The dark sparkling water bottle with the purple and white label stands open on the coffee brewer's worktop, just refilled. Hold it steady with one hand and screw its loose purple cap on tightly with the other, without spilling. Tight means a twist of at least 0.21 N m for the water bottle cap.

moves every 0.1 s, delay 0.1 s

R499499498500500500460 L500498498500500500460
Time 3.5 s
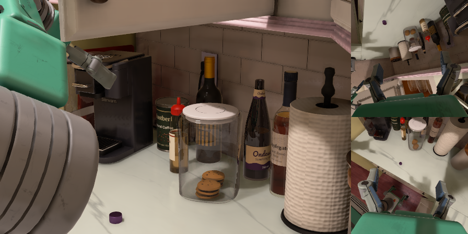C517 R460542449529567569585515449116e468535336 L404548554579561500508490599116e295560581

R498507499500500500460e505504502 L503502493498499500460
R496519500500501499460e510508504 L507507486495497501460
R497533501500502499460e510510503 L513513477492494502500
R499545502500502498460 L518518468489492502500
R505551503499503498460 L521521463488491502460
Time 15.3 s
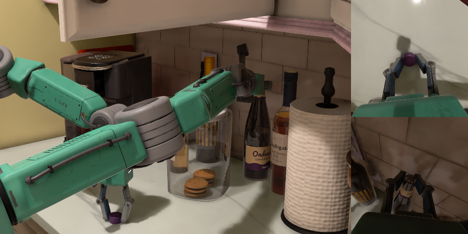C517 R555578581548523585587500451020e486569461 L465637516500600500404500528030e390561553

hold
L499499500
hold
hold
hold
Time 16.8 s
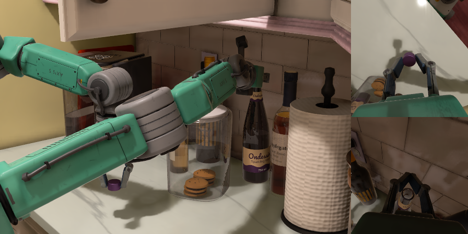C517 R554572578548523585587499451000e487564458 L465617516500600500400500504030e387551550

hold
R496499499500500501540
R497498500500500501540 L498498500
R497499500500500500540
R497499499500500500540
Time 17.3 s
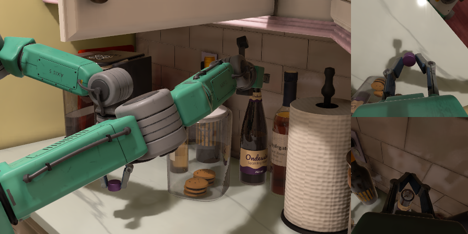C517 R555573579547524585587500451000e487565459 L465617516500600500400500504030e387551550

R494497494500500499540
R491498489500500500526
R490502485
R490506485500500500500
R491505489
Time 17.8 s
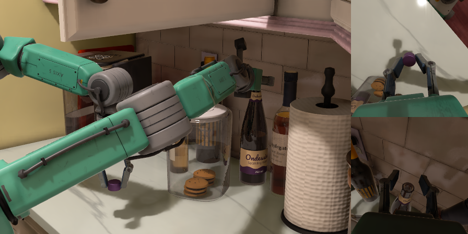C517 R553574575547524585587500451049e488561453 L465617516500600500400500504030e387551550

R493503493
hold
R496499498
hold
hold
hold
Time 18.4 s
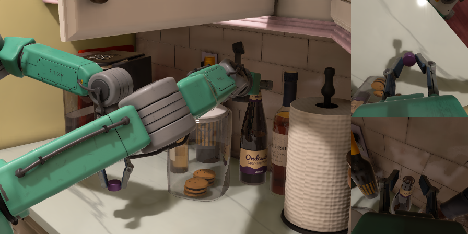C517 R552575572547524585587500451049e490558449 L465617516500600500400500504030e387551550

hold
R495499499
R495499498
hold
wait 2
R494499496500500499486
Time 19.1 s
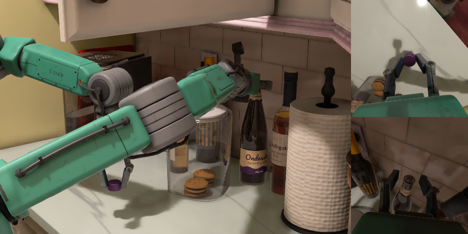C517 R551575572547524585587500451049e490558449 L465617516500600500400500504030e387551550

R493498493
R493497492
R494498494
R495499497
hold
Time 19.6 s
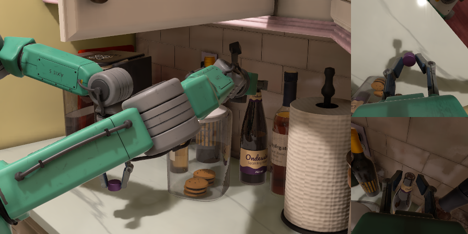C517 R550575570547523585587500451035e491558445 L465617516500600500400500504030e387551550

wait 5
R497500500
hold
hold
R498498499
hold
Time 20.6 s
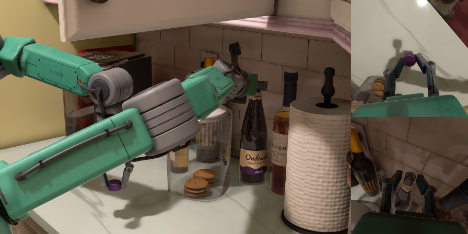C517 R550575570547523585587500451035e491558445 L465617516500600500400500504030e387551550

R497498499500500500465
hold
hold
hold
hold
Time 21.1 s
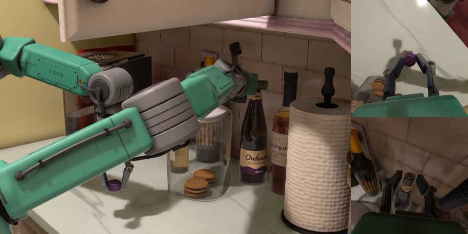C517 R550575570547523585587500451030e491558445 L465617516500600500400500504030e387551550

R497498499
hold
hold
hold
hold
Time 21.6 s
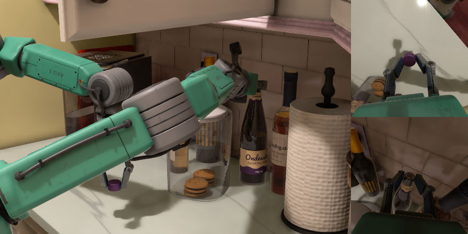C517 R550575570547523585587500451027e491558445 L465617516500600500400500504030e387551550

hold
hold
hold
R497497499
hold
hold
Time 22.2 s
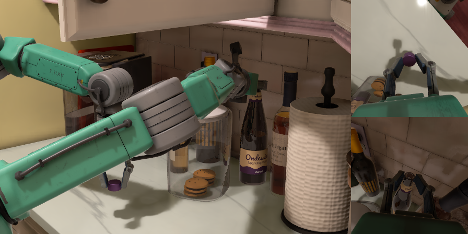C517 R550575570547524585587500451027e491558445 L465617516500600500400500504030e387551550

hold
R496496498
R496494498
R496492498
R496490499501500499500
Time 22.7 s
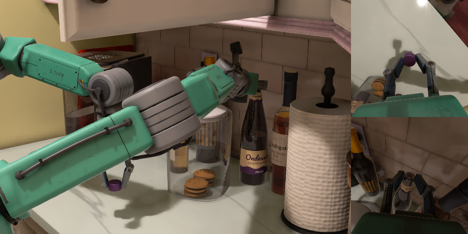C517 R550575570547524585587500451027e491557445 L465617516500600500400500504030e387551550

R496488499
R496489499
R495491498
hold
hold
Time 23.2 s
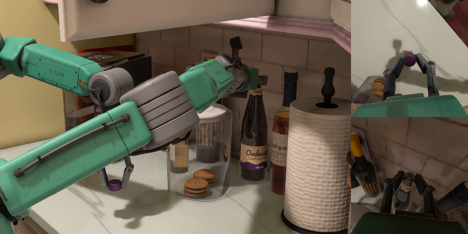C517 R550572570547524585587500451027e490555445 L465617516500600500400500504030e387551550

hold
R496497497 L496491502500497499500
R495496494 L493482505500494499500
R493496490 L490473507500491500500
R493495486 L489468509500488500500
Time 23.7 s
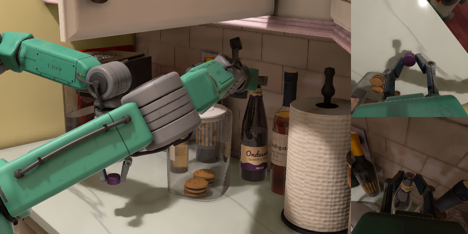C517 R550572568547523585587500451027e491555444 L464613518500600500400500498030e386548551

R492496481 L490466510500487500500
R492497477 L489466510500488500500
R491497472 L489466510500488500500
R490495469e511508469 L488467510500488500500
R490496466501499500500e510508466 L487467512500488500500
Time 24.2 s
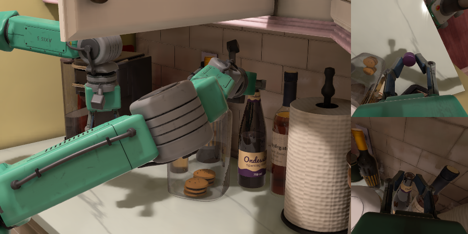C517 R547572557548523585587500451027e495555431 L459595524500600500403501475030e379539553

R490497464 L486468513500488500500
R490496464 L485470515500487501500
R488496464 L484471516500487500500
R485496466 L483472518500488500500
R482497467 L481474519500488500500
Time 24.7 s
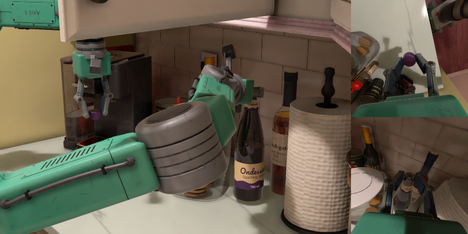C517 R542572537547523585588500452027e498558410 L453579532500600500412500452030e370531555

R479496469 L481476521500487500500
R476496471e499510471 L480477521500488500500
R471496474 L480480521500489500500
R468498478500497500500 L482483519501490500500
R466496484501494499500 L485486515501491500500
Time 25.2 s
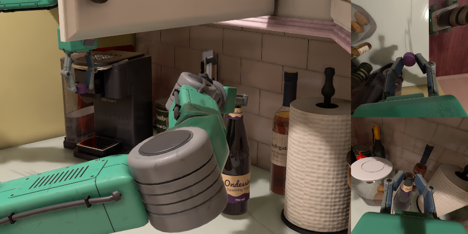C517 R530572521547523585588500452027e497561392 L443567543500600500425500434030e360525560

R464496488501491499500 L488489511500493500500
R462497492500490500500 L493493506
R461497497500490500500
R461497501500490500500
R462496502500490500500
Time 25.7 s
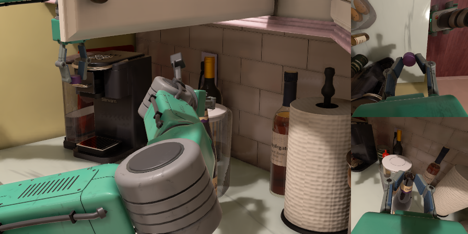C517 R510572517532523592594500467027e495562383 L440564547500600500431500428030e356523561

R462496504501490499500e501501502
R462496505501490499500e502502504
R462497506500490500500
R462497507500489500500
R462496507501490499500
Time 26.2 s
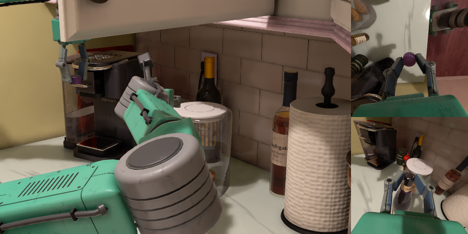C517 R491572520514523596599500485027e495561383 L440564547500600500431500428030e356523561

R462496507501490499500
R462497508500490500500
R463497509500490500500
R464497508500491499500
R467497507500492499500
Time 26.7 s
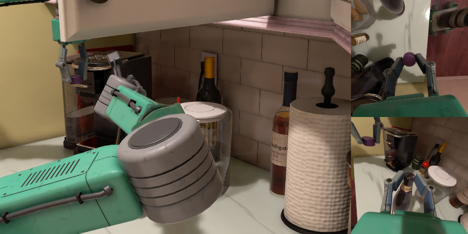C517 R471572525496523597600500504027e495557390 L440564547500600500431500428030e356523561

R471498506501492500500
R475500506501493500500
R480502505500495500500
R484502503500497500500
R489502501
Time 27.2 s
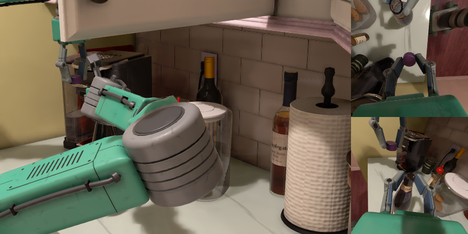C517 R458573528484523596599500516027e496556397 L440564547500600500431500428030e356523561

R493503500500499500500
R496500500
hold
hold
hold
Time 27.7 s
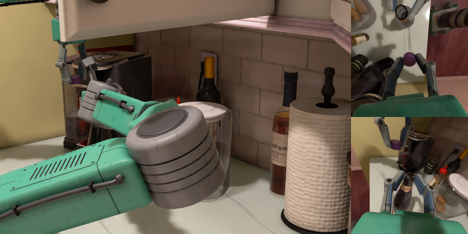C517 R456575529483523596598500518027e497557399 L440564547500600500431500428030e357523561

R498501500499501500525
hold
hold
R498503501499500500540
R498510502499500499540
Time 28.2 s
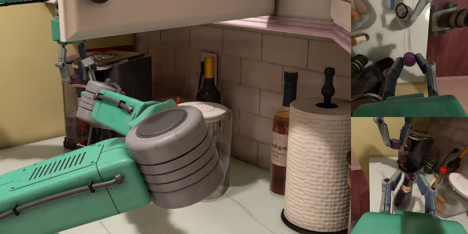C517 R456575529484523596599500517049e497557399 L440564547500600500431500428030e357523561

R498520502499500499540
R498531502499500500538
R498539503498500500500 L498499500
R497542503e509535510
R497542504498500499500e508537510 L499499499
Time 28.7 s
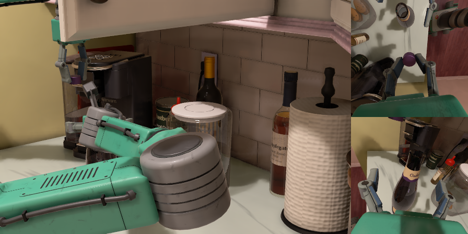C517 R456591530484526595599500517116e500566402 L440564547500600500430500428030e357523561

R497541503e506542509 L502499495
R497540503498500500500e504543508 L506499490
R498533502e502537505 L512500485
R498526502499500500460e500529504 L515500482
R498517501499500500460e500521501 L516500480
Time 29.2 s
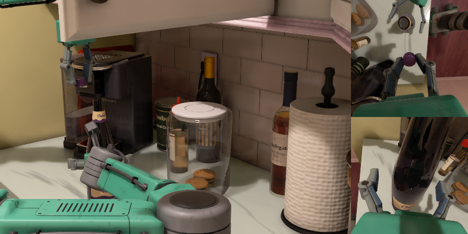C517 R455612532484529594599500517116e503588406 L444564542500600500431500428030e360524558

R498509501500500499460e499514502 L516499480
R498503500500500499500e499508501 L515500481
R498500500500500500460e500503500 L513501483
R498498500500500500460 L510500487
R498498500500500500460 L506500490
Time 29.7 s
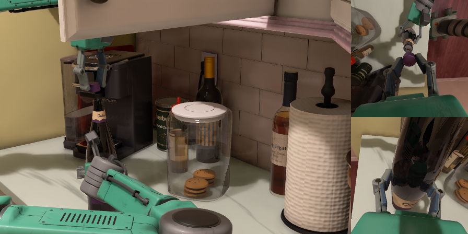C517 R455617532484529594599500517076e503595407 L454565532500600500430500428030e370527548

R498498500500500500460 L502499495
R498498500500500500490
R498498500500500500490
R498498500500500500490
L498498500
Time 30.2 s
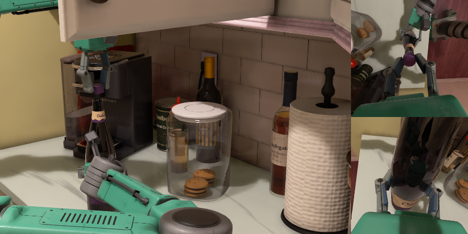C517 R455617532484529594599500517067e503595407 L455565530500600500431500428030e373528546

hold
hold
hold
hold
hold
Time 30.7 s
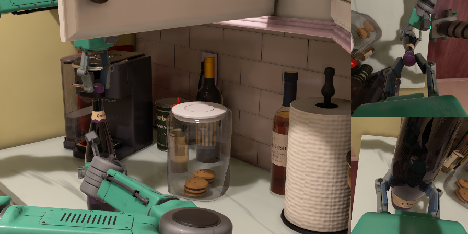C517 R455617532484529594599500517067e503595407 L455565530500600500431500428030e373528546

R499498501
hold
R499498501
hold
hold
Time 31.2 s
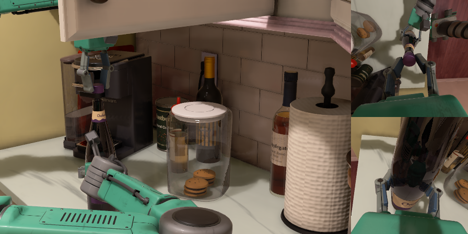C517 R455617532484529594599500517067e503595407 L455565530500600500431500428030e373528546

L498503500
L498507501
L498509501
L498509501
L498507500
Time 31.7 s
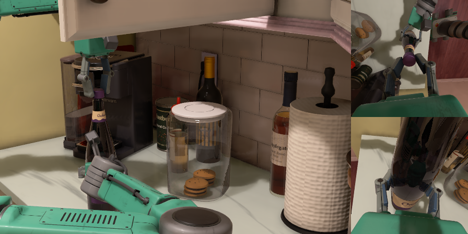C517 R455617532484529594599500517067e503595407 L455569530500600500431500428030e372528547

L498504500
hold
hold
hold
L497502500
L497505500
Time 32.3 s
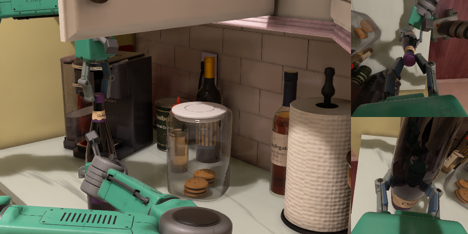C517 R455617532484529594599500517067e503595407 L455571531500600500431500428030e372529548

L498505500
L498503500500502501500
L498502500500512501500
L498503500500525500500
L498503500500539500500
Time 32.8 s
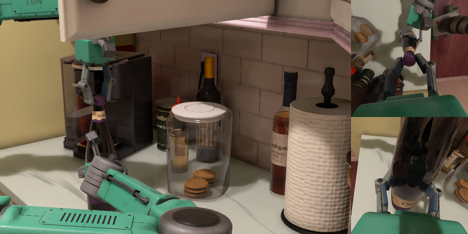C517 R455617532484529594599500517067e503595407 L456572531500600500422500437030e373529549

L499503500500549500500
L499503500500553500500
L499503500500553500500
L498503500500553500500
L498503500500554500500
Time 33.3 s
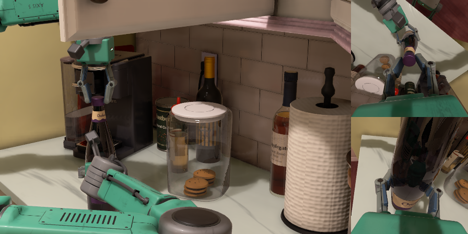C517 R455617532484529594599500517067e503595407 L456572531501600500403500524030e374534553

L498503500500554501500
L499503500500554501500
L498503499500554500500
L498503499500554500500
L498503499500554500500
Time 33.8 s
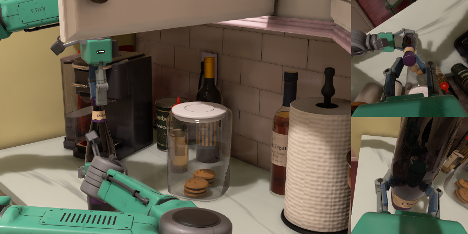C517 R455617532484529594599500517067e503595407 L456573530501600500469500595030e377539555

L498503499500553500500
L497503500500554501500e505507501
L497503500500554501500
L497503500500553500500
L497503500500554500500e502503499
